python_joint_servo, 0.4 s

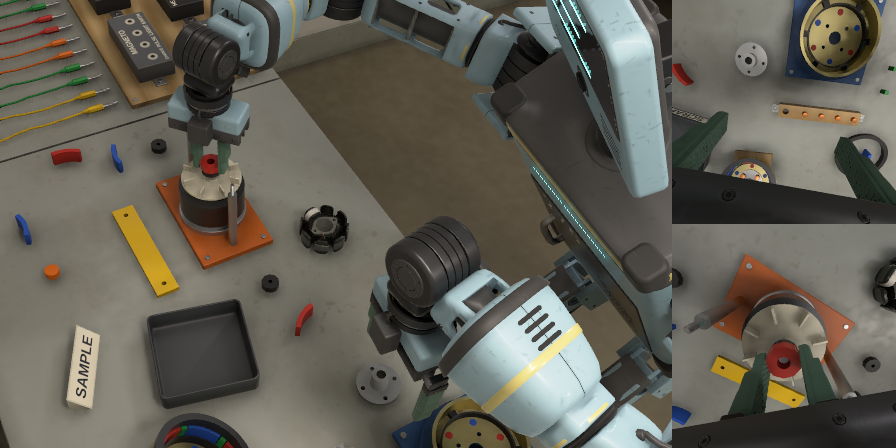R joints 134 55 -95 88 96 -94 -17, 564 -362 130, 1 0 -100, -77 64 0, 30. L joints 139 30 -85 100 -74 100 -107, 486 112 218, 1 -1 -100, 0 100 -1, 110. Torso joints 321. Base. Camera 810 479 1029, -32 -56 -76, -91 40 9
right.servo_j([2.333, 0.956, -1.656, 1.541, 1.677, -1.638, -0.293])
right.gripper.move(0.030)
left.servo_j([2.431, 0.521, -1.480, 1.753, -1.283, 1.743, -1.872])
left.gripper.move(0.110)
torso.move(0.321)
base.move(0.000, 0.000, 0.000)

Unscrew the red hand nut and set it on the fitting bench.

right.servo_j([2.324, 0.952, -1.639, 1.540, 1.666, -1.653, -1.195])
right.gripper.move(0.000)
left.servo_j([2.434, 0.520, -1.479, 1.751, -1.281, 1.745, -1.872])
torso.move(0.319)
